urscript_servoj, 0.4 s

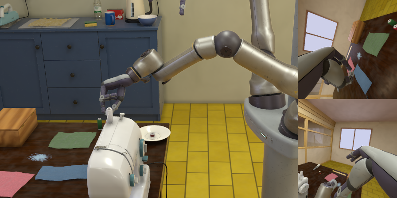R joints -33 -7 117 -86 22 105, 476 -100 545, 52 48 -71, 85 -20 50, 106, tips 16 -12 136, 28 115 137, 5 116 138, -18 116 134. L joints -22 56 78 -102 34 61, 749 28 190, 39 43 -82, -87 48 -16, 0, tips 15 -34 136, 24 -65 138, 5 -32 81, -11 -28 72. Camera 878 1680 890, -16 -91 -37, -98 19 -4
servoj([-0.5784, -0.1245, 2.0396, -1.4950, 0.3868, 1.8311]) # right
rq_move(0) # right
set_thumb([0.016, -0.012, 0.136]) # right
set_index([0.028, 0.115, 0.137]) # right
set_middle([0.005, 0.116, 0.138]) # right
set_ring([-0.018, 0.116, 0.134]) # right
servoj([-0.3914, 0.9820, 1.3656, -1.7746, 0.5860, 1.0612]) # left
rq_move(255) # left
set_thumb([0.015, -0.034, 0.136]) # left
set_index([0.024, -0.065, 0.138]) # left
set_middle([0.005, -0.032, 0.081]) # left
set_ring([-0.011, -0.028, 0.072]) # left

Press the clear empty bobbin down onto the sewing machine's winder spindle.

servoj([-0.5794, -0.1244, 2.0395, -1.4958, 0.3889, 1.8316]) # right
servoj([-0.3571, 0.8304, 1.3892, -1.5964, 0.5761, 0.8459]) # left
set_thumb([0.016, -0.040, 0.135]) # left
set_index([0.024, -0.060, 0.136]) # left
set_ring([-0.011, -0.028, 0.071]) # left
